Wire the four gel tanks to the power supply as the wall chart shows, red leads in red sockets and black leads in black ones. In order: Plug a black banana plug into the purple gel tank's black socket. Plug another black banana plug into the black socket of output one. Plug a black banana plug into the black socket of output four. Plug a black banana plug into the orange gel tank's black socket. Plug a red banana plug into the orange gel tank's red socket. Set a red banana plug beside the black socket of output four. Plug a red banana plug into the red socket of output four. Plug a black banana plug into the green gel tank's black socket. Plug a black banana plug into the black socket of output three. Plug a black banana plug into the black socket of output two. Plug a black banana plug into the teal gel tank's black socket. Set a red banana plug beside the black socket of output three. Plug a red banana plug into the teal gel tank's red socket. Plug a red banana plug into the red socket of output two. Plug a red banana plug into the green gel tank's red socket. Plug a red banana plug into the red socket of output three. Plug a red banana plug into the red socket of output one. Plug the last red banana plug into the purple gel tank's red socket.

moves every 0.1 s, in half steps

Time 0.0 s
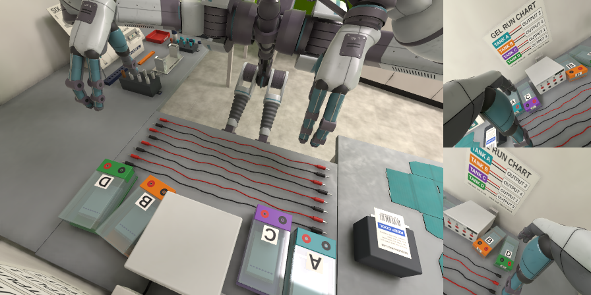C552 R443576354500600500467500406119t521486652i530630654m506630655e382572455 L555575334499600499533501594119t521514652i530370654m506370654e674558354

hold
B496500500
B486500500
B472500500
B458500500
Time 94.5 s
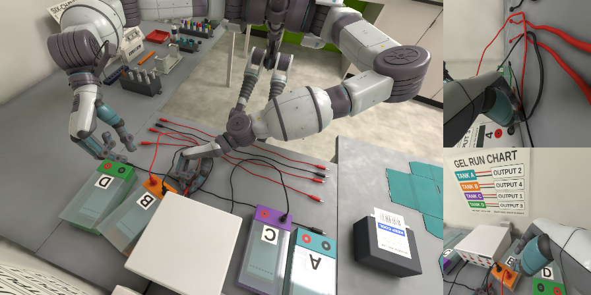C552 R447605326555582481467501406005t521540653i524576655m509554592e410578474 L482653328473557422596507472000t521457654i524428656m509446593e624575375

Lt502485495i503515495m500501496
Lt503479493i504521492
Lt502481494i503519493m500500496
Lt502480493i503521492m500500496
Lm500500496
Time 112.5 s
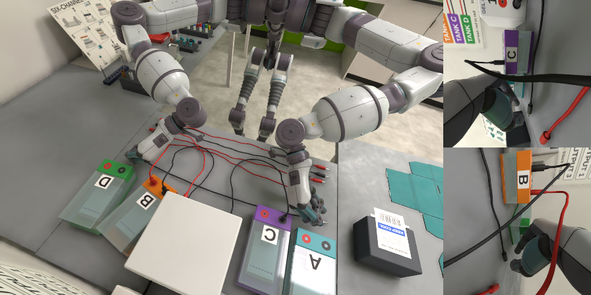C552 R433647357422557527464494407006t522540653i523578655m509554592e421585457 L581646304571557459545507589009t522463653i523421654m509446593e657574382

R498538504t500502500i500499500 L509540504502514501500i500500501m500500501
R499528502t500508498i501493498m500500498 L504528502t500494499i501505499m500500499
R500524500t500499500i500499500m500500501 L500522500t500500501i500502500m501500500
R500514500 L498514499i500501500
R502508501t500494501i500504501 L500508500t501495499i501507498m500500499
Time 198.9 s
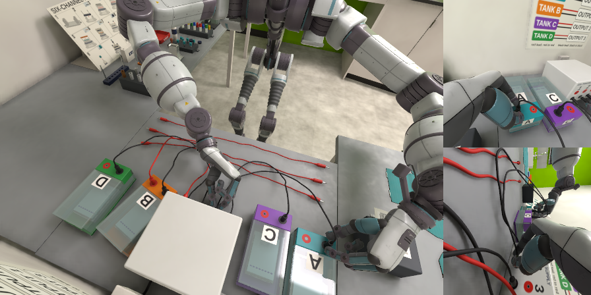C552 R505649311477558422594491466000t523549651i526568653m509556579e431576446 L579633281445582518533501595005t522461653i524423655m509446592e677603393

hold
hold
R491500482
R490500480
R488500479
R486500478
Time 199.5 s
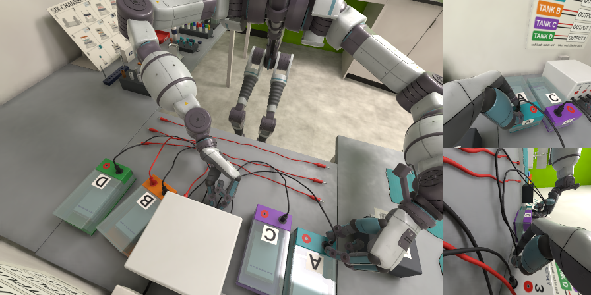C552 R505648311478558422594491467000t524549651i526568653m509556579e431575446 L579633282445582518533501595005t522461653i524423655m509446592e677603393

hold
hold
R485504475
hold
R484506473
R484506473
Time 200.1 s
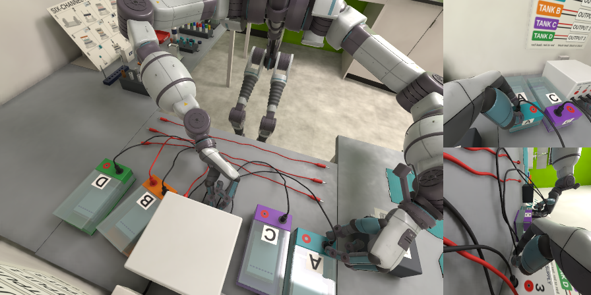C552 R505649310478558422594491467000t524549651i526568653m509556579e431576446 L579633282445582518533501595005t522461653i524423655m509446592e677603393

hold
hold
hold
R492500488t501525490i503475489m500500501
R498498495t500511496i501489495m500499506
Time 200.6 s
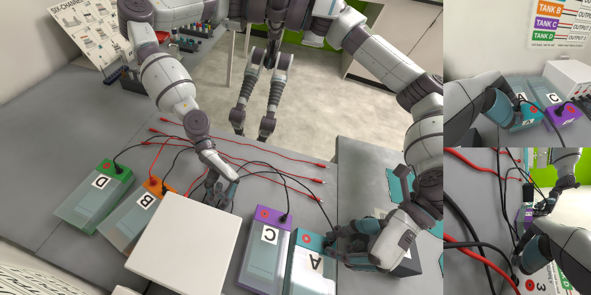C552 R504649310478558422594491467000t523549651i526568653m509556579e431576445 L579633281445582518533501595005t522461653i524423655m509446592e677603393

R501498498t498494501i498504500m499499511
R503498499t498489502i498510502m499501509
R503498499t498488502i497511502m500500507
Rt499490501m500499504
Rt500497500i499502500m500499503
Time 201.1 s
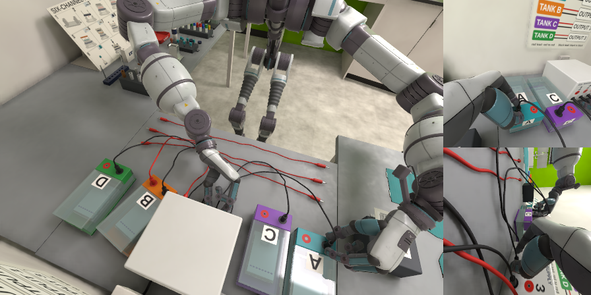C552 R505649310477557421594491466011t521536653i523580655m509554592e431576445 L579634281445582518533500595005t522461653i524423655m509446592e677603393

hold
Rt500502500i500499500
R499500502
R501496507 L503494499
R504492511 L508488497
R505482518 L513476495
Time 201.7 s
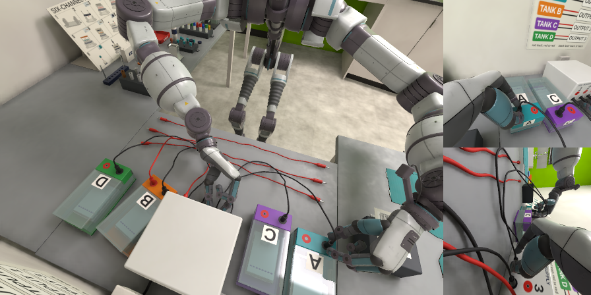C552 R505648311477557421594491466009t521538653i523579655m508554593e430576446 L580632281445582518533500595005t522461653i524423655m509446592e677602393

R508474526e492468512 L518466495498500499500
R508464535500502500500e491460515 L520452494493500490500
R511454543500504500500e485458524 L523444498490502480500
R511446553502514501500e484460526 L521442503487502472500
R509440561502522501500e483458527 L518448508486502467500
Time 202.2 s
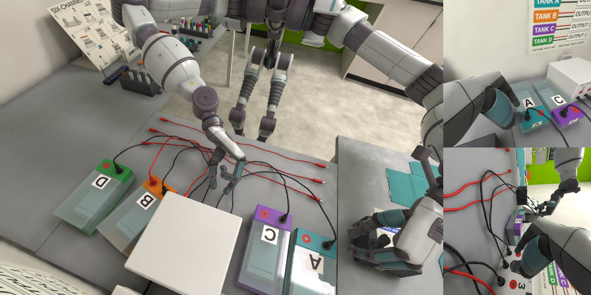C552 R508636323472558423591491460009t521538653i523579655m508554593e427567451 L586619280459591512534503594005t522461653i524423655m509446592e678594392

R503436565500528500500e487458529 L518454517485500466500
R492440569500532500500 L516464527485500466500
R475446568502534501500 L507474538484502468500e521466512
R461456566502534501500 L499486546485502466500e517472510
R446468559501534503500 L495498548485502466500e515476509
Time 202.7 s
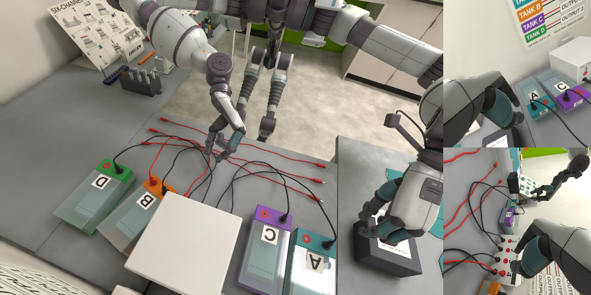C552 R501622342451558435576491435008t521538653i523579655m508554593e422557460 L590612289489599498535506593005t522461653i524423655m509446592e683584395

R436480552502534501500 L493506548486502467500
R430490547502536501500e485488528 L492508547486502467500
R427494543501536503500e486492525 L490510546486502467500
R425498538501536503500e488496521 L490512546485502466500
R424502535502536501500e489498519 L488516545485502466500
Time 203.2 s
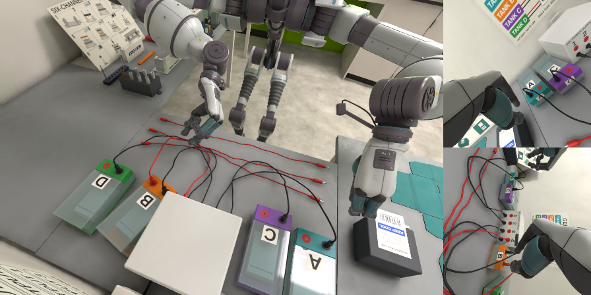C552 R483619354434558452554492416008t521538653i523579655m508554593e417555468 L589615300517597485538508592005t522461653i524423655m509446592e685581396

R420506534502536501500e489500519 L488518545486502467500
R419508533501536503500e486504520 L489520543486502467500
R417512532501536503500e487508518 L489522543486502467500
R417514532502536501500e487510518 L489524543486502467500
R415518531502534501500e486512520 L489528543485502466500
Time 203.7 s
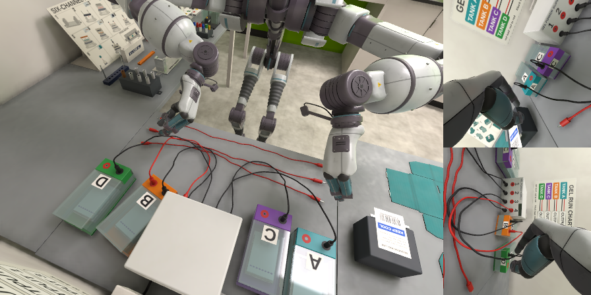C552 R458622366421558478522493403008t521538653i523579655m508554593e413557475 L587620313547583470543509590005t522461653i524423655m509446592e681580393

R413524530501534503500e487512518 L489532543485500466500
R416534529501530503500e487516518 L490540541486500467500
R425540525500526500500e488520516 L489546537486502467500
R445550519500518500500 L491554529487502470500
R465554513501510503500 L493558521488500474500
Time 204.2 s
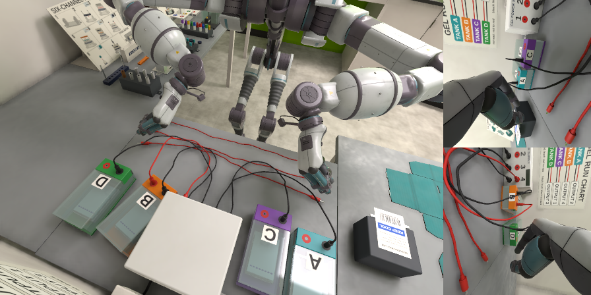C552 R439633373418558497500494400008t521538653i523579655m508554593e409562480 L585632322567562459546508588005t522461653i524423655m509446592e673583389

R481552507 L497556512494500484500
R493540501500500500500 L500544504
R499522502 L502524501
hold
R502500501
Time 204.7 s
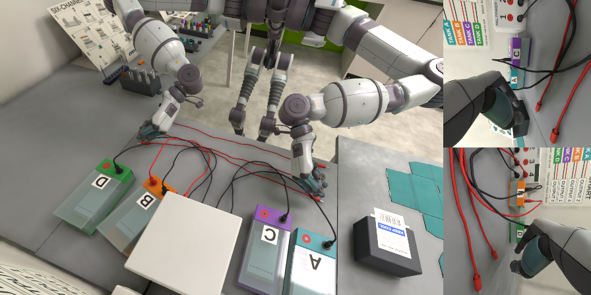C552 R437640374418557497499494400008t521538653i523579655m508554593e409567479 L585639323570558458547507588005t522461653i524423655m509446592e670588387

hold
hold
hold
hold
R501520503500498500500i500498500e501502498 L500520500e496502498
R502542505500494500500t501504499i501494498m500500499e501512498 L500540500500502500500e498510499
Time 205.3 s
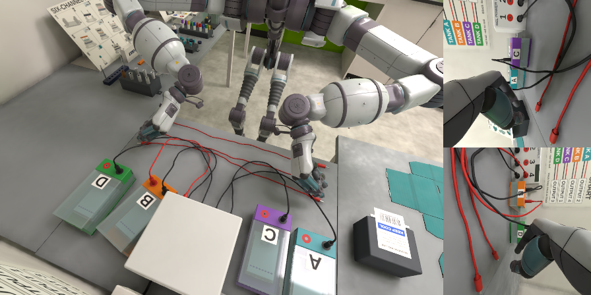C552 R438641374418558497499494400008t521538653i523579655m508554593e409567479 L585640323570558458547507588005t522461653i524423655m509446592e670588387

R503550503500492500500t500501500i500498500m500500501e498520499 L499552502e500518500
R501548503500494500500t500501500i500497500m501500500e499520497 L499548502500502500500
R501538503500496500500t500506498i501493498m500500497 L497538501
R501528503t500500501i500501500m499500500 L500528500
R500518500t500499501m499500501 L500518500
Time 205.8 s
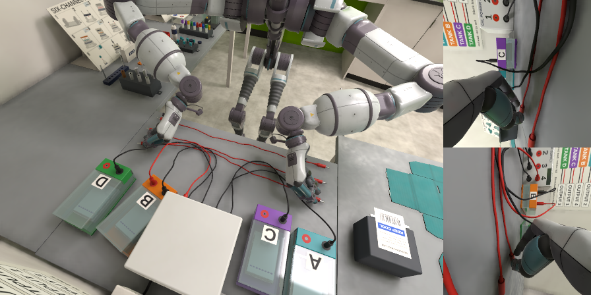C552 R438653375418557493504494400000t522542652i524571654m508554591e408572478 L585652323570558457548507588005t522461653i524423655m509446592e669593387

R500514500m500500502 L500514500
L500508500
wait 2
R500504500 Lt502500500
R500506500 L500506500
Rt502499500
Lt503500500
Li500501500
Rt503498500i500501500
L501504498t504501500
R498504499t503498501 L501502498
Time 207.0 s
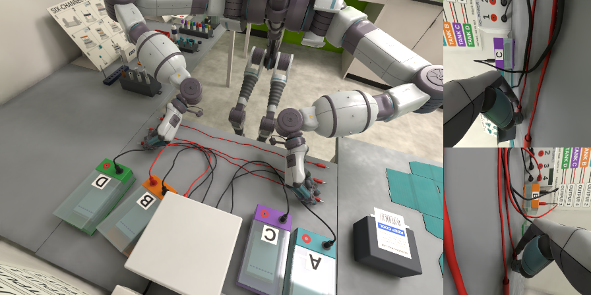C552 R438654375418557493504494400005t520540653i524576655m508554593e409573478 L585653323570557457548507587005t520460653i524424655m509446592e669594387

R500500500t503499501i500499500 L500500500
Rt502506499i501493498m500500498 Lt504500501
Rt501500500i500500501m500500499 Lt504500501
Ri500502500m500500501
Ri499504501m500500501
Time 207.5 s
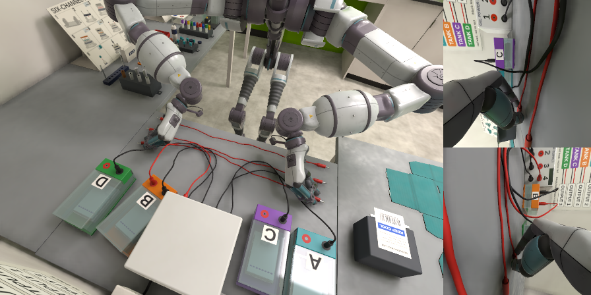C552 R438654375418557493504494400003t521541653i524575655m508554592e408573478 L585653323570558457548507587005t521460653i524424655m509446592e669594387

Rt501498501
Rt501498501
hold
hold
hold
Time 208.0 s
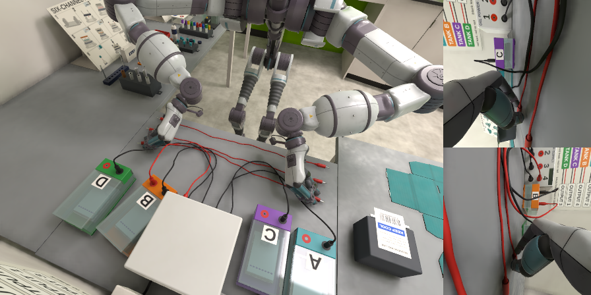C552 R438654375418557493504494400005t521540653i523577655m508554593e409573478 L585653323570558457548507587005t521460653i524424655m509446592e669594387

Rt502498501 L500504500
Rt502498500 Lt504500500
R498502499
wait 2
Rt501502500i500496500 Lt501497500i500503500
Rt501505500i501494500 Lt501495500i501505500
Ri501494500 Li501505500
Rt501505500i501493500 Lt501494500i501506500
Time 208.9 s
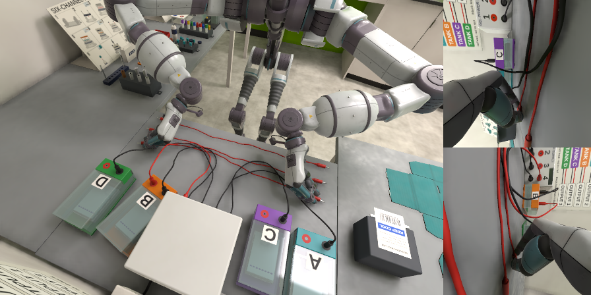C552 R438654375418557493504494400001t521542653i524573656m508554593e408573478 L585653323570558457548507587000t521457654i524427655m509446592e669594387

Rt501500500i501493500 Lt501497499i501504499
Rt501506499i501492498m500500499 Lt501490497i501511497m500500498
Rt502514497i503485495m500500496 Lt502483495i503517494m500501496
Rt502520494i503480492 Lt502481494i503519493
Rm500500496 Lm500500496
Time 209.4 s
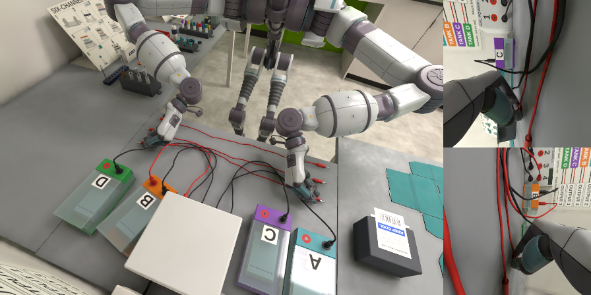C552 R438654375418557493504494400000t521544654i524570656m509554589e408573478 L585653323570558457548507587000t520455653i524429655m509447589e669594387

Rt502519494m500500496 Lm500500496
Rm500500496 Lm500500496
Rm500500496 Lm500500496
hold
R500500500m500500496 L500502500m500500496
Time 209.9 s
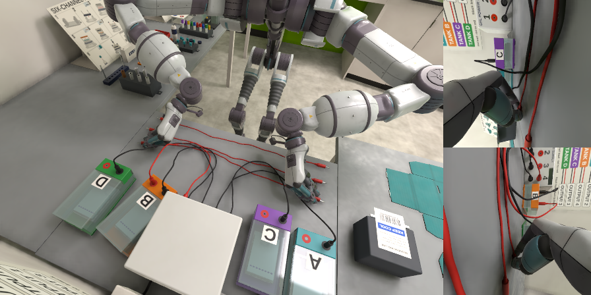C552 R438654375418557493504494400000t520544654i524570656m509555584e408573478 L585653323570558457548507587000t520455653i524429655m509446583e669594387

R500496500 L500496500
R503490499t502517494i503482493m500500496 L500490500
R504484500t502512497i502487496m500501497 L499484502t503486496i503514495m500499498
R504484500t502510498i502490497 L497486501t502491497i501509497
L497492501t502491498m500498499
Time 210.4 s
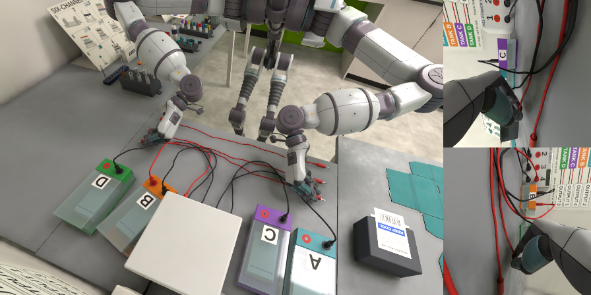C552 R439651375418557493504494400000t520543654i524570656m509556579e408572479 L584650323570558457548507587000t520455653i524429655m509445579e669593387

Rt502510497i502489497
R498500499
hold
hold
R503484503e502488501 L500484504e500486500
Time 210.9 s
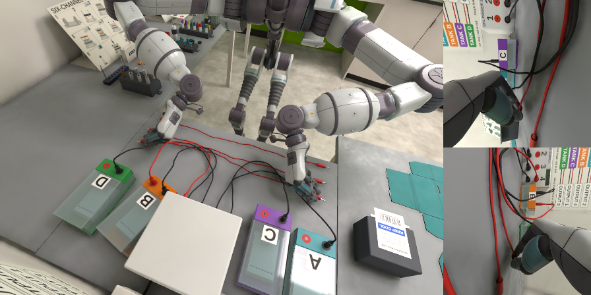C552 R439651375418557493504494400000t521543654i525570656m509556579e408572479 L584650323570558457548507588000t520456654i524429655m509444579e669593387

R507470508e500480504 L501470512e504480502
R511464518t502512497i502488496 L502464523t502490497i502510497e507484503
R515466529t501511497 L506468534t502491497e511488505
R516468532 L510470535e515488507
R517474534 L510474535e515490507
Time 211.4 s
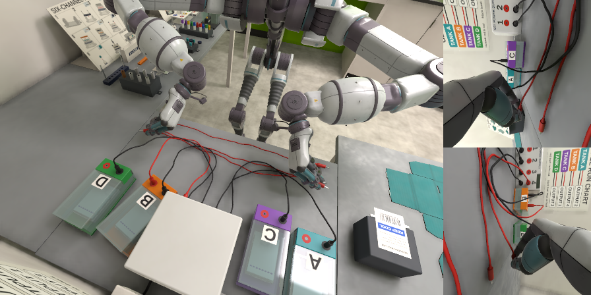C552 R442642381419558493504494400000t520543654i525569656m509556579e407567483 L586641331569558457548507587000t520456653i525429655m509444579e672588388

R514480535i501489497 L511478538i501509497e515492507
R514480535 L511480538t502489497i501511497e515490507
R515482538t502511497 L511484538t502490497i501510497
R515484538 L511484538
R514486537 L511486538t502491498
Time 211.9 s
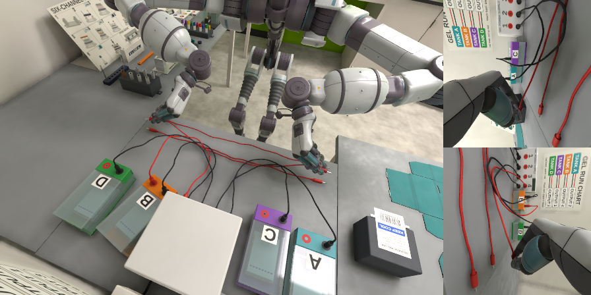C552 R447637391419558493504494400000t520543654i524569656m509556579e405566488 L589636341569558457548507587000t520456653i524429655m509444579e676587390

R516486536e497492512 L511486538
R516486536e497490512 L513488539
R516486536e497492512 L513486539
R515488538 L512488541
R515484538 L508484539t502488497i502511497
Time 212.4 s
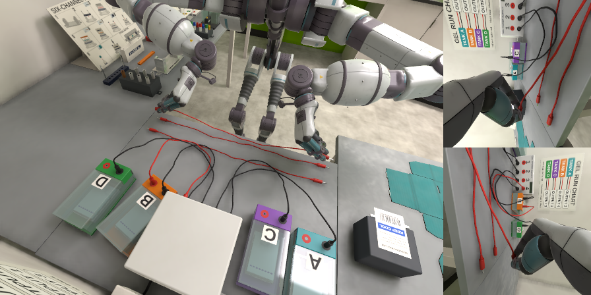C552 R451633402419557493505494400000t520543654i524569656m509556579e404564492 L592633352569558457548507587000t521456654i524430655m509444579e679586392

R516486536 L508486539t501489497i501510497e505492503
R515482534 L509482537t501490497i501509497e504488502
R514478526 L505478531
R514478517 L502478523t502489496i502511496
R509484509t501511497 L499486511t502491497i502509497
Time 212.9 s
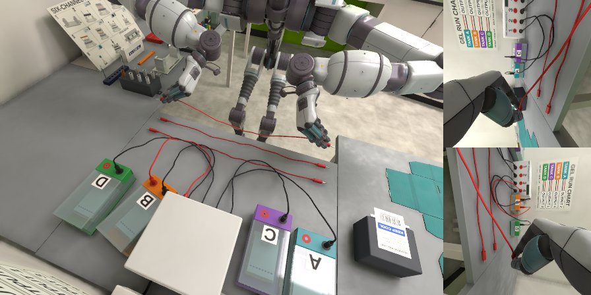C552 R455627409418557493505494400000t520543654i524569656m509556579e403563495 L593628361569558457548507587000t520456653i524430655m509444579e681584393

hold
hold
L500500500
hold
hold
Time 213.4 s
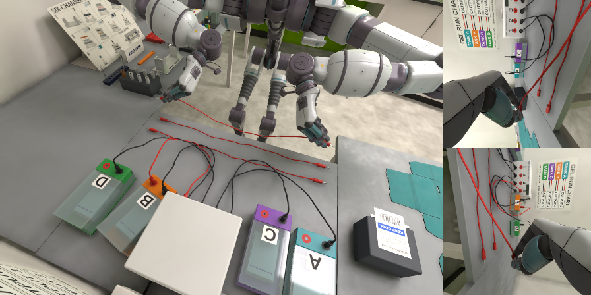C552 R455627409418557493504494400000t520543654i524569656m509556579e404563494 L593627361570558457548507587000t520456653i525429655m509444579e680584393

hold
hold
hold
hold
hold
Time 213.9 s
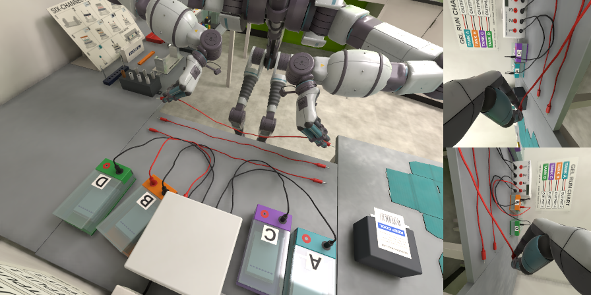C552 R455627409418557493504494400000t520543654i524569656m509556579e404563494 L593627361570558457548507587000t520456653i525429655m509444579e680584393

hold
hold
hold
R499500497 L498498499
R500494487e507488490 L492492490
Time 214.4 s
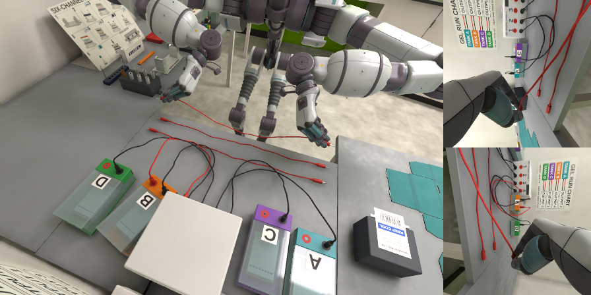C552 R455627409418557493504494400000t520543654i524569656m509556579e404563494 L593627361570558457548507587000t520456653i525429655m509444579e680584393

R500488476 L484486477
R504486467 L480482471499498502500
R508488464 L480480471497496505500
R511488463500496500500 L484480473495492511500
R514490465500492500500 L487482476495490515500e489494495
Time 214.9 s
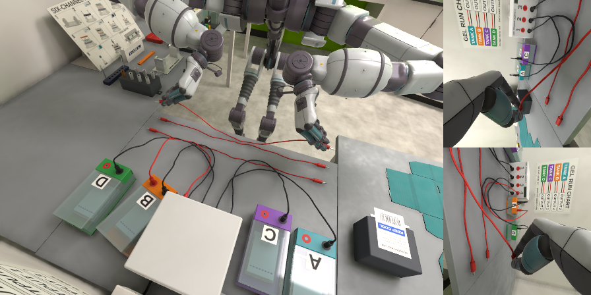C552 R457624399418557492506494400000t520543654i524569656m509556579e406560489 L588622353568561459543511589000t520456653i525429655m509444579e676583390

R515494467500490500500 L486482478494488517500e485494493
R516494470500488500500 L486482478492488516500
R516496470500488500500 L488486479493488515500
R519496469500488500500e509490486 L490484480495488515500e485494495
R519498469500488500500e508490488 L490484480494488517500e486486496
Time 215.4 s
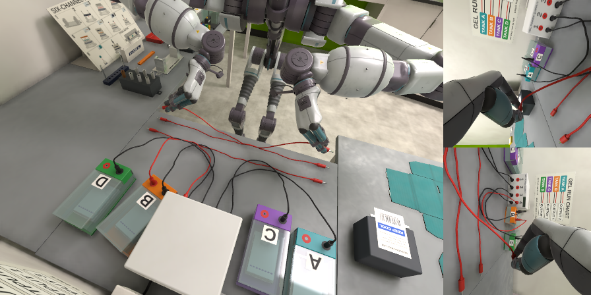C552 R462622390420557484516495401000t520543654i524569656m509556579e408558484 L585618347563569464530522593000t520456653i525429655m509444579e673582388

R518496471500486500500e505494489 L490484480492488516500e488480492
R519498473500486500500 L489484482494488517500e485482495
R519498473500486500500 L487482481494488517500e485482495
R520498472500486500500 L490484480494486517500e489484495
R518498471500486500500 L491486481494486517500e491484496
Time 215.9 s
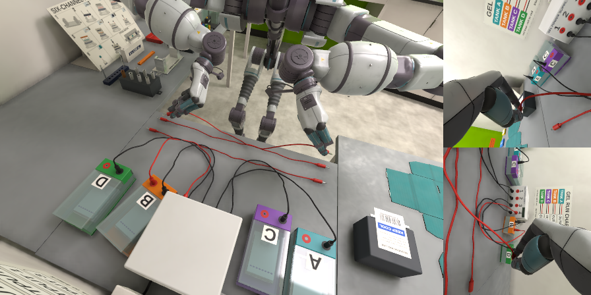C552 R466622383421557475527496404000t520543654i524569656m509556579e410556481 L582614343556576467515530594000t520456653i525429655m509444579e669577387

R517498473500486500500 L491484482494488517500e488482497
R518498475500486500500 L491484482492488516500e488484497
R518498475500486500500 L491484482492486516500e491488496
R519500473500486500500 L491486481494486517500e488484497
R519500473500486500500 L492486479494486517500e495488497
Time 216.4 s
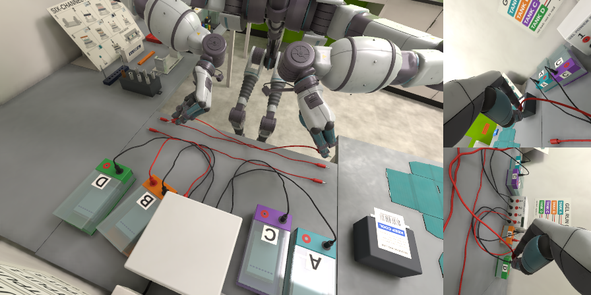C552 R472621374425556465540496409000t520543654i524569656m509556579e411556479 L578610337547583469496537593000t520456653i525429655m509444579e667572386

R519500473500486500500 L491486481494486517500e493490497
R518500475500486500500 L493488481494488517500e490492498
R516498474500486500500 L491484481492488518500e490492498
R519498473501486498500 L493486481492486518500e495494497
R519502473501486498500 L493490481494486517500e493498497
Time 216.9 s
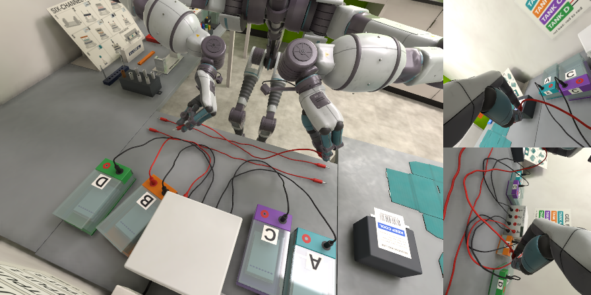C552 R477621367431557456552497414000t520543654i524569656m509556579e412556477 L576607332536588469477540589000t520456653i525429655m509444579e664570385

R519498473500486500500 L492486479494486517500e493496497
R518500475502486501500 L493488481494486517500e493498497
R518500475500486500500 L493490481494486517500e493502497
R518500475500486500500 L494490480492488516500e490498498
R518502475500486500500 L495492478492488516500e494486499
